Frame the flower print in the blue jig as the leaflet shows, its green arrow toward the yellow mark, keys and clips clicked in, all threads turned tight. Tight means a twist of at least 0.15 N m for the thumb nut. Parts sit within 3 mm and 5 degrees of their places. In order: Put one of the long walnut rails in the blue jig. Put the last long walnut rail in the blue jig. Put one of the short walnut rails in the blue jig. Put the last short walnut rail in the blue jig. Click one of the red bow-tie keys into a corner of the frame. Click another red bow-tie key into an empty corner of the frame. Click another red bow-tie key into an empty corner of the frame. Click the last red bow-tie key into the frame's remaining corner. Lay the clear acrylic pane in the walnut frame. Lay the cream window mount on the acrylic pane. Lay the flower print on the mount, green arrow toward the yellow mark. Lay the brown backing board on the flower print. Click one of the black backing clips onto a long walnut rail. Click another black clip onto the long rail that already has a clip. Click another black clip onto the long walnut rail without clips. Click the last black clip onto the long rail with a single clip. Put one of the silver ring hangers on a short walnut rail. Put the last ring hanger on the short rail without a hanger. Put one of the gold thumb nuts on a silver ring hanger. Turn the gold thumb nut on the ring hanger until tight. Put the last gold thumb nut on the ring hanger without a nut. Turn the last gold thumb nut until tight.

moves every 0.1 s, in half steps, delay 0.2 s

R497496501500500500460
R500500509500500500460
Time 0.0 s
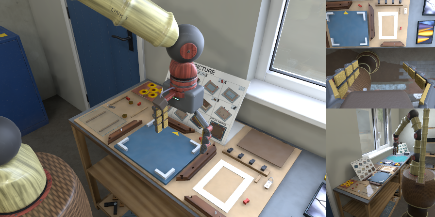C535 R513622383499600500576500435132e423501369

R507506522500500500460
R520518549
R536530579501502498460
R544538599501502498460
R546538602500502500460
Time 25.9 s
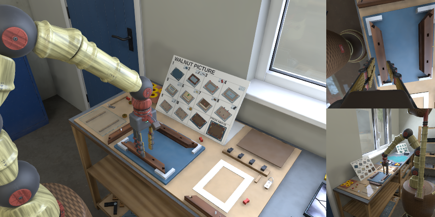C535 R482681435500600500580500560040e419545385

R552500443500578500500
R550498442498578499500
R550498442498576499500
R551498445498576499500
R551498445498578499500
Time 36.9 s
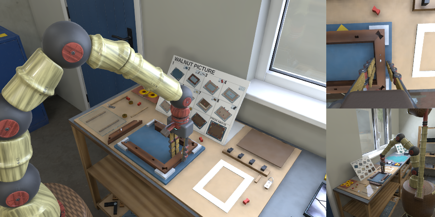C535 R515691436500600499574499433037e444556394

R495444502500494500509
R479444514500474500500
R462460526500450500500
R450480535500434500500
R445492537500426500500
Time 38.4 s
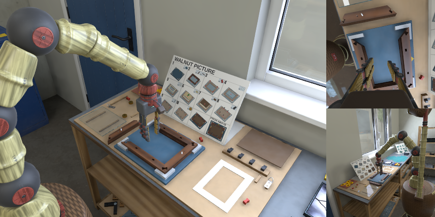C535 R485680458500600500573500568046e425549396

R445496537501424503500
R445496537502422501500
R443496536502422501500
R445496537502422501500
R445498537499424502500
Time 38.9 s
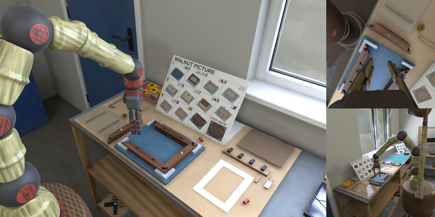C535 R470680469500600500509500600046e420549400

R446498535499426502500
R452496532502432501500
R461496527502442501500
R471500517502458501500
R481506511501474503500
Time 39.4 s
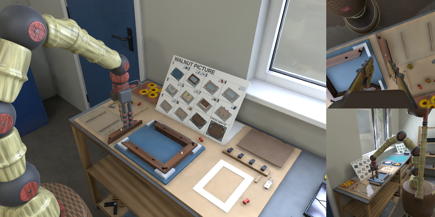C535 R455680479500600499443501582046e416549404

R492512503501488503500
R498512499
R502510496
R501504498
R499500497
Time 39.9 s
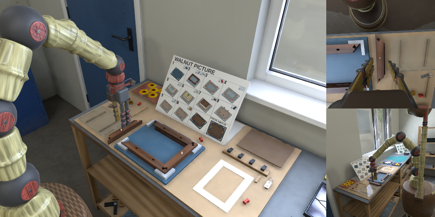C535 R451683483499600500426500568046e415550406

hold
hold
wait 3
R502496496
hold
R502496496
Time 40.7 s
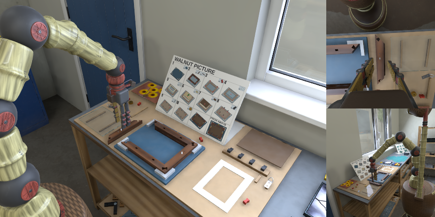C535 R451683483499600500426499568046e415551407

hold
hold
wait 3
R504522500
R507542504501502498500
R506544501
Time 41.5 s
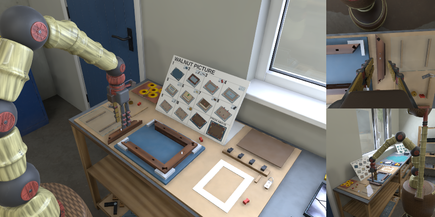C535 R451684483499600500426499568046e415551407

R502526501
R499512497
R498506495500500500477
R500504496
hold
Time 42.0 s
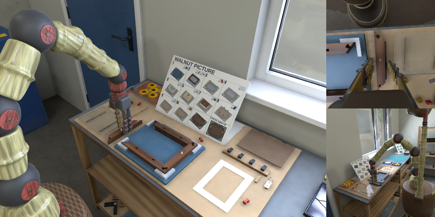C535 R452693483500600500427500568046e418554411

hold
R499498497
hold
hold
hold
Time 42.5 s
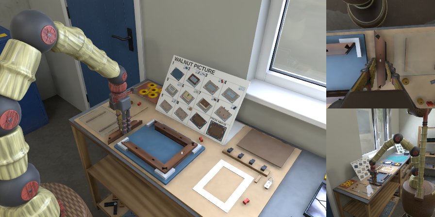C535 R452693483500600500427500568030e418554412

hold
R499462497500502500490
R502430496500506500500
R506424496500522500500
R510446494500542500500
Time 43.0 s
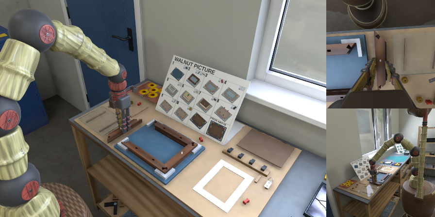C535 R452689483500600500428500569029e417554411

R514474494500560500500
R519490494500572500500
R520496492500578500500
R519494489500578500500
R517494489500576500500
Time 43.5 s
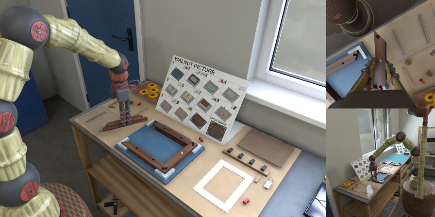C535 R455680482499600499469500595029e416550406

R516496490500576500500
R518498491500578500500
R520498492500578500500
R518496491500578500500
R516496490500578500500
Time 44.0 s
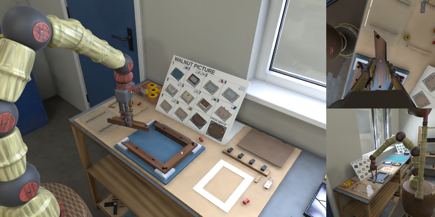C535 R460680480499600500540501592029e418550405

R517496489500578500500
R519496489500578500500
R521496490500578500500
R518496491500578500500
R516496490500578500500
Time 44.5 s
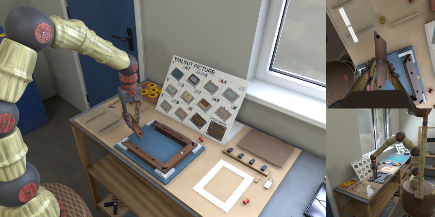C535 R465680478499600500591501541029e420550405

R516496490498578499500
R519498489500578500500
R518498491500576500500
R516496490500568500500
R514496491500558500500
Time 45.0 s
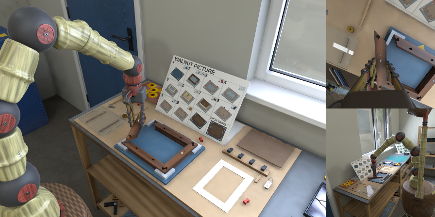C535 R470680476499600500595501470029e422551404

R510500494500544500500
R507504495500530500500
R502508496500514500500
R499510497
R499508497
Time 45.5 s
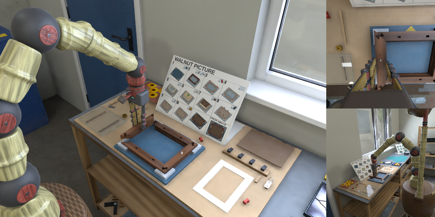C535 R473681475499600500575501433029e423551404

R501504498
hold
R499498497
R499498497500502500500
hold
hold
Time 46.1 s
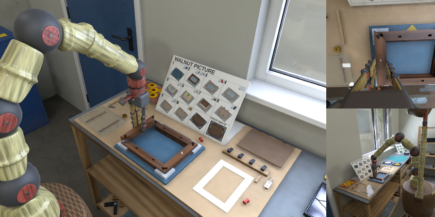C535 R473683475499600500575501433029e424552405

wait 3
R500498496
R500502496
R499506497501498498500
R499506497
R500504496500500500500
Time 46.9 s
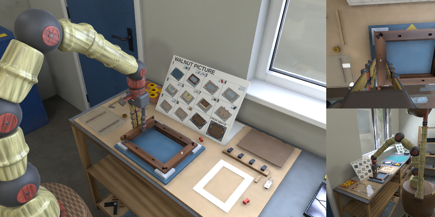C535 R472684475499600500574501433029e424552406

R503502495
R503502495
R502504496
R500506496
R499506497
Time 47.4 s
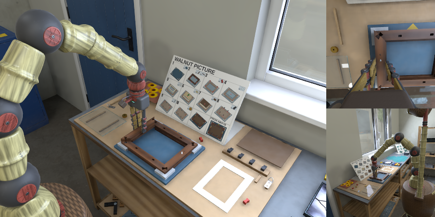C535 R473686475500600500574500433029e425553406

R498504499
R498506499
R499506497
R501504498
R501502498
